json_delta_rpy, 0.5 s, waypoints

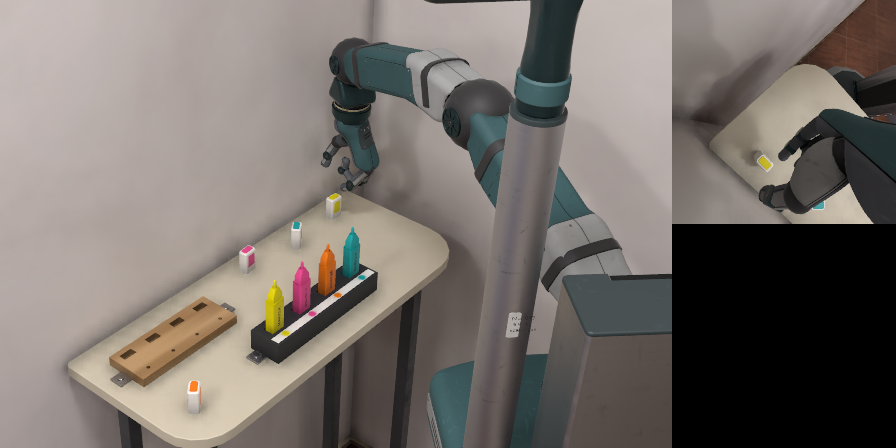R 707 263 94, 41 45 -79, -53 -59 -61, 23, tips 15 20 125, 15 73 126, 7 44 74. Base. Camera -905 455 1083, 82 -10 -56, -10 -99 3

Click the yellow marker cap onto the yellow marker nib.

{"arm": {"position": {"x": 5.7, "y": 1.3, "z": -52.0}, "rotation": {"roll": -0.3, "pitch": 0.6, "yaw": -4.9}, "thumb": {"thumb_x": -0.2, "thumb_y": 0.0, "thumb_z": 0.0}, "index": {"index_x": 0.0, "index_y": -1.5, "index_z": 0.0}, "middle": {"middle_x": 0.0, "middle_y": -0.1, "middle_z": -0.4}}, "base": {"forward": 0.1, "left": 0.0, "turn_left": 0.0}}
